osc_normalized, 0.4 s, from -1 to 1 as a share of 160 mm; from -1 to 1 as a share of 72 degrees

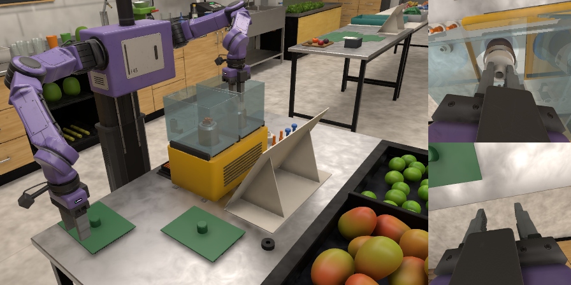R 518 -594 146, 1 0 -100, 100 0 1, 54. L 507 104 279, 1 0 -100, -30 -95 0, 22. Base. Camera 1238 -884 718, -58 68 -45, 77 64 -4

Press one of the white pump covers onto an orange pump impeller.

[0.000, 0.000, 0.000, 0.000, 0.000, 0.000, -0.14, -0.005, 0.002, 0.031, 0.000, 0.000, 0.000, 1.00, 0.000, 0.000, 0.000]
